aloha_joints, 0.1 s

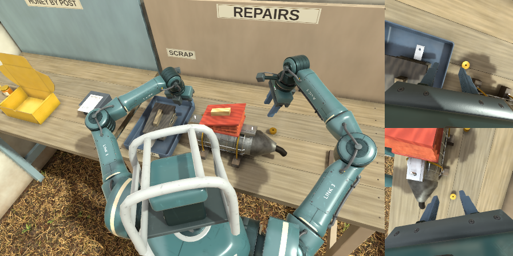R joints 114 27 -96 67 -59 91 -70, 545 -113 185, 1 31 -95, 92 36 12, 50. L joints 109 45 -97 86 -88 83 44, 573 246 108, 31 -1 -95, 3 -100 3, 50. Torso joints 269. Base. Camera -171 -165 921, 57 31 -76, 33 -93 -13
[1.899, 0.778, -1.701, 1.507, -1.543, 1.440, 0.768, 0.45, 1.991, 0.471, -1.670, 1.166, -1.032, 1.589, -1.223, 0.45, 0.269, 0.000, 0.000, 0.000]

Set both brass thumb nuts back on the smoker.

[1.845, 0.573, -1.699, 1.245, -1.432, 1.547, 0.729, 0.45, 1.926, 0.419, -1.740, 1.125, -1.162, 1.592, -1.378, 0.45, 0.269, 0.000, 0.000, 0.000]
